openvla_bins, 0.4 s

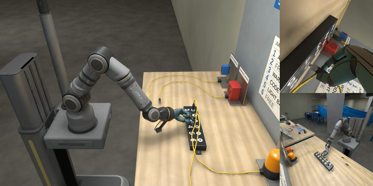R 247 130 1061, 89 45 -7, 32 -52 79, 3, tips 14 29 104, 14 50 105, 6 38 54. Base. Camera 773, -4 -83 -55

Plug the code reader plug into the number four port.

139 130 128 128 128 128 1 128 128 128 128 128 128 128 128 128 128 128 128
